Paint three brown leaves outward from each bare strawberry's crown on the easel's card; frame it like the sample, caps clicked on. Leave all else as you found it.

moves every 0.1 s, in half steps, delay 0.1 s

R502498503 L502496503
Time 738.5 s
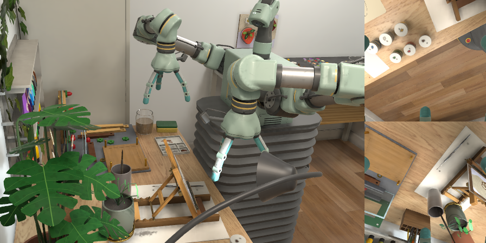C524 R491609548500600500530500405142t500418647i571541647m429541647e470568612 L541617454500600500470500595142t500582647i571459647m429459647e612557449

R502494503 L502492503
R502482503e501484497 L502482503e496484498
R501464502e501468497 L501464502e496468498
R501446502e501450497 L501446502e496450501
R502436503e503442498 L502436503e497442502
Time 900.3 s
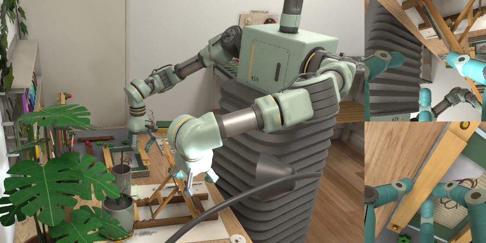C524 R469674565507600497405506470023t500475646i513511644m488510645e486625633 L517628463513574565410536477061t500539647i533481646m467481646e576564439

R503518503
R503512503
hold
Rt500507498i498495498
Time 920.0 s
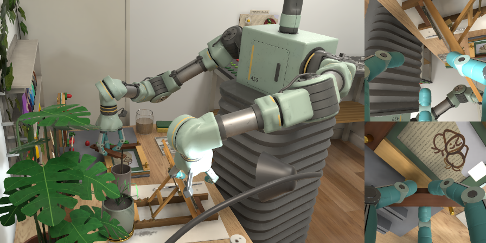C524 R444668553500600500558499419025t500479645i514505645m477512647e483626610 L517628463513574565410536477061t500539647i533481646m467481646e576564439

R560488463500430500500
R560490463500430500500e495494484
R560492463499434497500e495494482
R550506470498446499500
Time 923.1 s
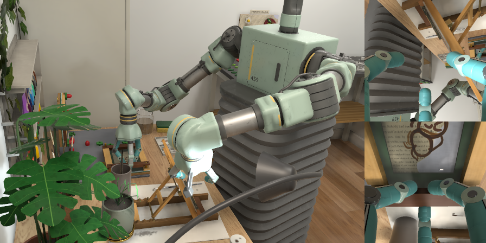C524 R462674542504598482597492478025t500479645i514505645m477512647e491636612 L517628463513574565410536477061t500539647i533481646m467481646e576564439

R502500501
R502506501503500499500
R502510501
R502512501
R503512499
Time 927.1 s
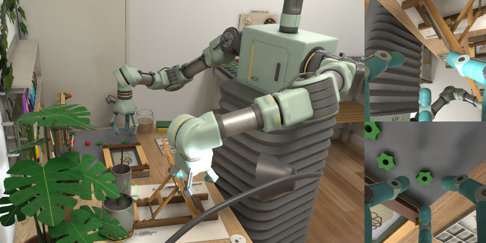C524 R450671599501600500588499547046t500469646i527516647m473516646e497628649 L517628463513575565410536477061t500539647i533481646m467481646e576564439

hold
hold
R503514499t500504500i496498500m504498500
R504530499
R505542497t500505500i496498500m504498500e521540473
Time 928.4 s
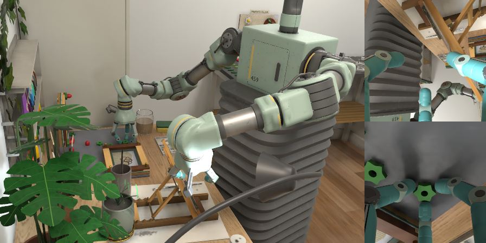C524 R451682599501600500588499547031t500477646i521512646m480512646e503636644 L517628463513575565410536477061t500539647i533481646m467481646e576564439

Rt500503500i497498500m503498500
Rt500505500i496498500m504498500
R502496501m504498500
Rt500505500i496498500m504498500
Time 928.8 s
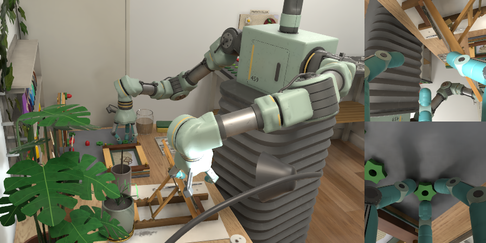C524 R451681599501600500589499547027t500478647i519511647m481511647e503636644 L517628463513574565410536477061t500539647i533481646m467481646e576564439

R502498501t500501499i499499499m501499499
Rt500505498i493496497m506496497
Rt500509496i488493494m511493494
Rt500511495i486492493m514492493
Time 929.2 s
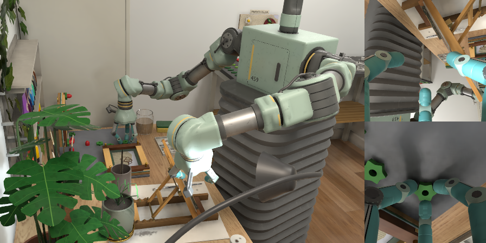C524 R451681599501600500588499547024t500480647i517510646m482510646e503636644 L517628463513574565410536477061t500539647i533481646m467481646e576564439

hold
Ri488493494
Rt500508497i490494495m510494495
Rt500503499i494497497m506496497
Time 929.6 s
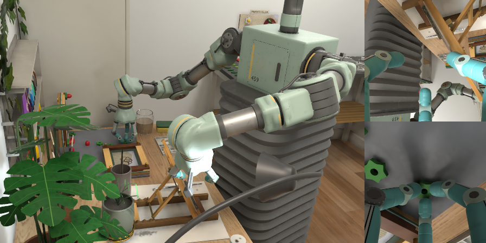C524 R451681599501600500588500547014t500485644i513507644m486508644e502636645 L517628463513575565410536477061t500539647i533481646m467481646e576564439

Rt500504499i493496497m508496497
R502500501t500504498i492496496m509495496
R504498501t500505498i491495495m510494495
R502496501
R502490501
R502482501
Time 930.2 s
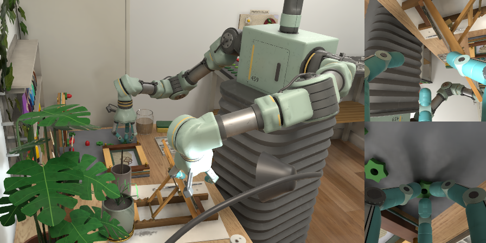C524 R451681599501600500588499547014t500485644i513507644m486507645e502636645 L517629463513574565410536477061t500539647i533481646m467481646e576564439

R502474501
R502460501
R499448496
R485444476e457468484
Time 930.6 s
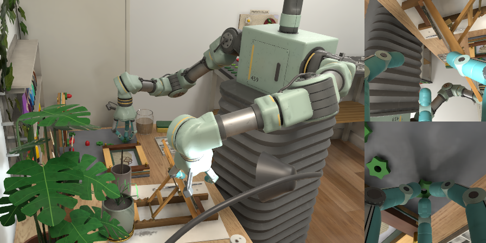C524 R451677599501600500588499547014t500485645i513507644m486507645e500633646 L517628463513574565410536477061t500539647i533481646m467481646e576564439

R465450451
R447464422e433474422
R435472410
R435482408500500500500
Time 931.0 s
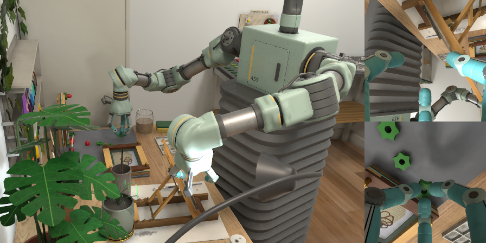C524 R446669592501600500588499547014t500485645i513507644m486507645e492627642 L517628463513575565410536477061t500539647i533481646m467481646e576564439

R443488416
R463492444500500500500
hold
hold
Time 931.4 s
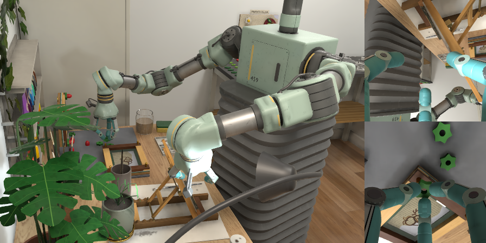C524 R435667577502600500588498547014t500485645i513507644m486507645e484625625 L517629463513574565410536477061t500539647i533481646m467481646e576564439

hold
hold
R504502501499500502500
R504508499
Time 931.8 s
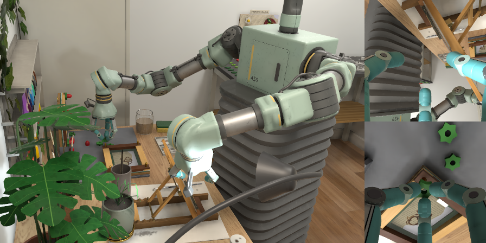C524 R434667577502600500588499547014t500485645i513507644m486507645e483624624 L517628463513575565410536477061t500539647i533481646m467481646e576564439

R504512499499500504500
R504510501
R504508501
R504508501
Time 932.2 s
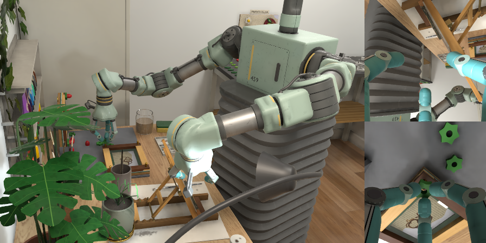C524 R434669577500600500588500547014t500485645i513507644m486507645e485626624 L517629463513574565410536477061t500539647i533481646m467481646e576564439

R504510499
R502512501
R502514501
R502512501
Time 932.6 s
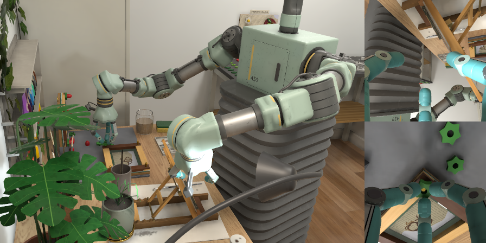C524 R435671577500600500588500547014t500485645i513507644m486507645e485628624 L517628463513574565410536477061t500539647i533481646m467481646e576564439

hold
hold
hold
hold
R502498501t500502499i495498498m506498497
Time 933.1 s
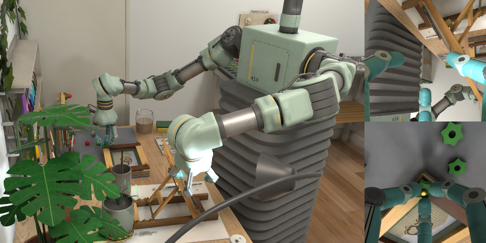C524 R435673577500600500588500547014t500485645i513507644m486507645e486629623 L517628463513574565410536477061t500539647i533481646m467481646e576564439

Rt500495501i503502501m498502500
Rt500491502i508505502m493505502
Rt500490502i509506502m491506502
Rt500494501i507504502m493504502
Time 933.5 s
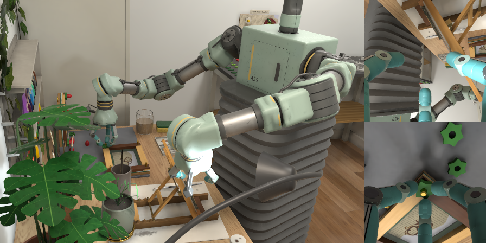C524 R434673577500600500588500547024t500479646i517510645m483510646e486629623 L517628463513574565410536477061t500539647i533481646m467481646e576564439

hold
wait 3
R504494501
R503484503500504500500
R500476506500510500500e493492496
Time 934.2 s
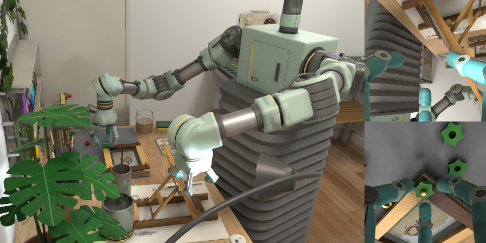C524 R434673577500600500588500547034t500475646i522512647m478512647e486629623 L517628463513574565410536477061t500539647i533481646m467481646e576564439

R494474513500528500500e492490499
R489480522500546500500e492488504
R486486529500560500500e491486510
R486488531500566500500e493486510
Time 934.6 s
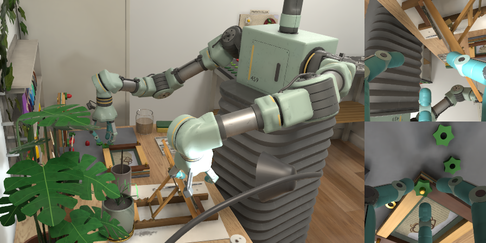C524 R433670578500600500594500534034t500475646i522512647m478512647e485627624 L517629463513574565410536477061t500539647i533481646m467481646e576564439

R483488532500566500500e493486508
R484488531500566500500
R484488531500566500500
R486488531500566500500
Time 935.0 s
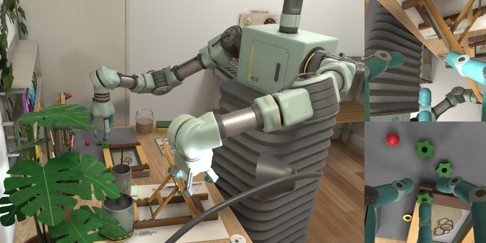C524 R430669584500600500600500495034t500475646i522512647m478512647e484624628 L517628463513575565410536477061t500539647i533481646m467481646e576564439

R486488531500566500500
R486488531500564500500
R484490529500562500500
R487496527500558500500e494494498
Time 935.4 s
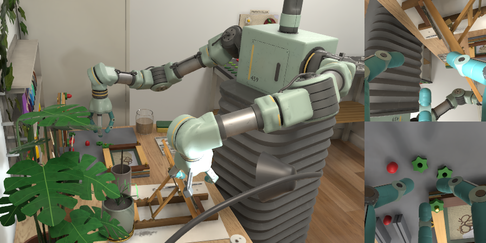C524 R427667589500600500590500456034t500475646i522512647m478512647e483621631 L517628463513574565410536477061t500539647i533481646m467481646e576564439

R491514520500542500500e501508490
R496530513500526500500
R501528504
R502514501
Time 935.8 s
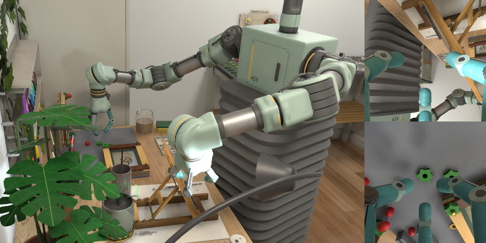C524 R425669593500600500574499433034t500475646i522512647m478512647e483622631 L517628463513575565410536477061t500539647i533481646m467481646e576564439

hold
hold
hold
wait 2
R504514499
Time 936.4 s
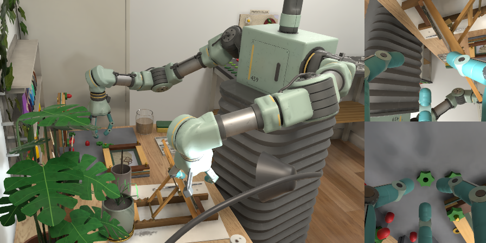C524 R425672593500600500573500432034t500475646i522512647m478512647e484623631 L517628463513575565410536477061t500539647i533481646m467481646e576564439

R504530499
R504540499
R503534499500502500500
R503530499
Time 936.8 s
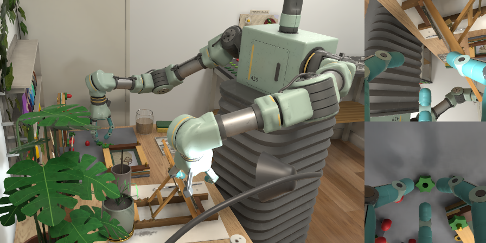C524 R425677593500600500573500432034t500475646i522512647m478512647e485624630 L517628463513575565410536477061t500539647i533481646m467481646e576564439

R504526499
R504516501
R504506501
hold
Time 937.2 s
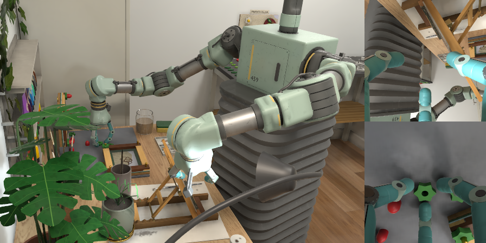C524 R425681593501600500572499431034t500475646i522512647m478512647e486626629 L517628463513575565410536477061t500539647i533481646m467481646e576564439

hold
Rt500505500i495497500m505498500
R502496501
Rt500505500m505497500
Rt500505500i494497499m505497499
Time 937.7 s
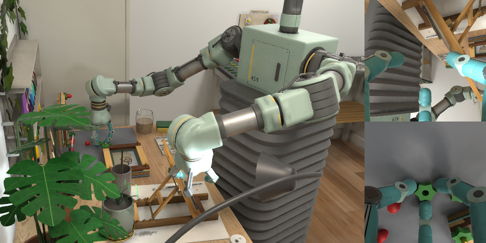C524 R425681593501600500572499431027t500479646i519511647m482511647e486626629 L517628463513575565410536477061t500539647i533481646m467481646e576564439

Rt500501500i497498499m503498499
Rt500505498i491495496m508496496
Rt500509496i486492493m512493494
Rt500510495i485492492m514492493
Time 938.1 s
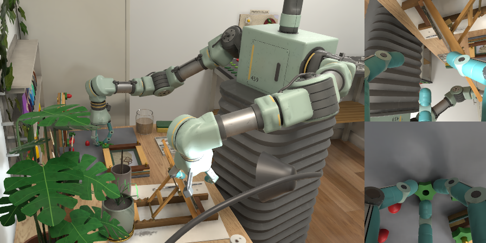C524 R425681593501600500572499431023t500481647i518510647m483510646e486626629 L517628463513574565410536477061t500539647i533481646m467481646e576564439

Rt500510495
Rt500507497i491495496m508495496
Rt500503499
Ri492496496m507496496
Rt500504498i491495496m508495496
R504500501t500505498i490495495m509495495
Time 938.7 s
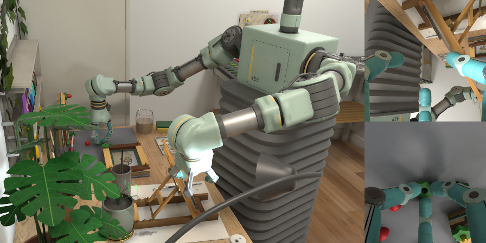C524 R425681593500600500572500431014t500485644i514508645m487507645e486626629 L517628463513574565410536477061t500539647i533481646m467481646e576564439

R504496501
R504492501
R502482501
R502472501
R504456495500498500500
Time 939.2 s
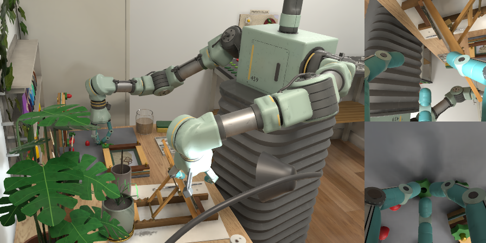C524 R425679593501600500572499431014t500484645i513507645m488507645e486626629 L517629463513574565410536477061t500539647i533481646m467481646e576564439

R509442486500494500500
R519440460500482500500
R531454424500466500500e488498460
R546474391500452500500e489510436
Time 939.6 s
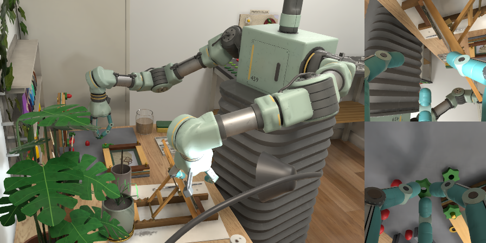C524 R426671589500600500576500435014t500484645i513507645m488507645e484623630 L517628463513575565410536477061t500539647i533481646m467481646e576564439

R550484371500446500500e490514419
R553486368500444500500e492512413
R553486368500444500500e492508407
R553488370499442497500e496506402
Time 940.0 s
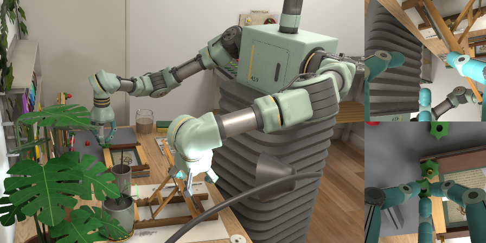C524 R434668568500600500593500463014t500484645i513507645m488507645e482624619 L517629463513574565410536477061t500539647i533481646m467481646e576564439

R553486370499442497500e500502397
R551490374498444499500e505502394
R549494381500448500500e511502394
R538498409500460500500
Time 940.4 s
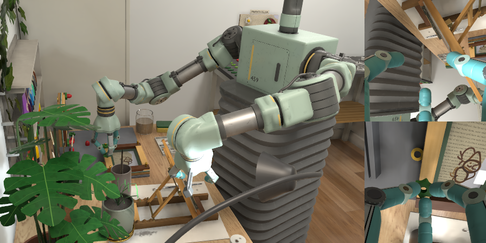C524 R443667545501600500600499497014t500484645i513507644m488507645e482625603 L517628463513574565410536477061t500539647i533481646m467481646e576564439

R524496447
hold
hold
hold
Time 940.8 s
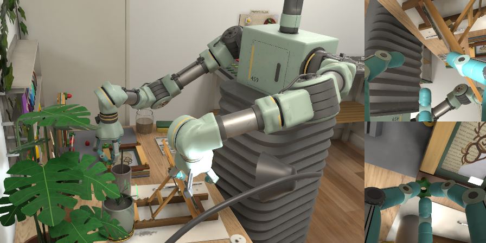C524 R447667535502600501599498511014t500484645i513507645m488507645e483625592 L517629463513574566410536477061t500539647i533481646m467481646e576564439

hold
hold
R504504501499500502500
R506510500
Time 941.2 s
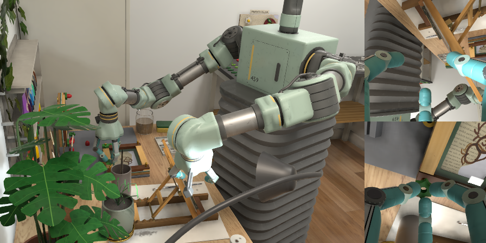C524 R447667535502600500599498511014t500484645i513507645m488507645e483625593 L517628463513574565410536477061t500539647i533481646m467481646e576564439

R506514500
R506512500
R503512503
R504512501
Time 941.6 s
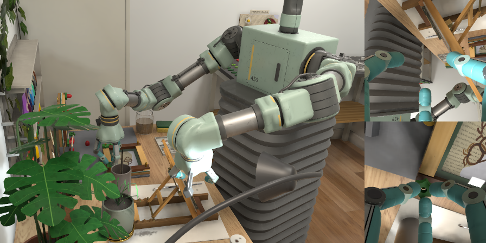C524 R447670535501600500599499511014t500484645i513507644m488507645e485627592 L517628463513574565410536477061t500539647i533481646m467481646e576564439

R501514503
R502516501
hold
Rt500506497
